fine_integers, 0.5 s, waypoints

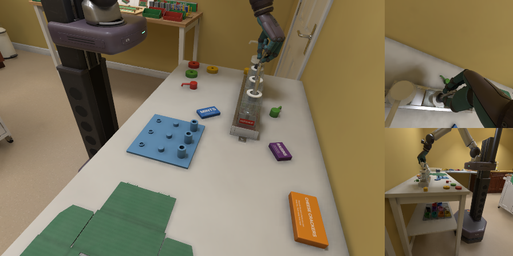R 632 65 1039, -15 5 -99, 93 -33 -16, 5, tips 15 34 125, 24 54 126, 7 54 126, -10 41 61, -21 40 55. Base. Camera 582 -708 1289, -18 76 -63, 96 28 7
63202,6527,103869,-24586,-17360,1478,495,1514,3436,12454,2361,5432,12568,658,5432,12579,-997,4084,6055,-2148,4047,5529,0,0,0

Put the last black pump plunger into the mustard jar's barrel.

62343,6977,102531,-25802,-18077,33,0,1512,3822,12336,2362,5220,12471,633,5119,12440,-1008,4100,6063,-2113,4049,5535,-15,18,0
